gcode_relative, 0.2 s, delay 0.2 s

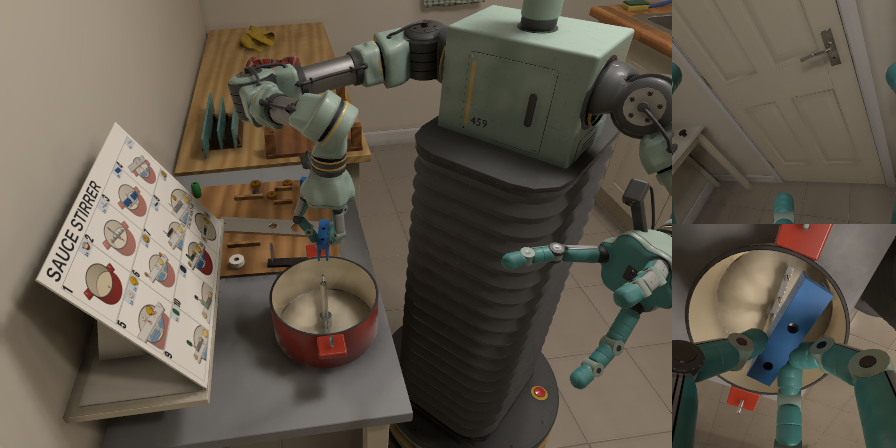R 428 -154 201, 4 -5 -100, -64 77 -7, 13, tips 0 -21 146, 6 9 142, -6 9 143. L 518 288 394, 94 -34 -7, -33 -94 7, 142, tips 0 82 147, 71 -41 147, -71 -41 147. Base. Camera 926 350 788, -57 -54 -62, -67 74 -3

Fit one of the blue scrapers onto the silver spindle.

T1 G91 G1 X0.4 Y1.3 Z-33.1 A0.0 B-0.1 C-0.7 S0.0
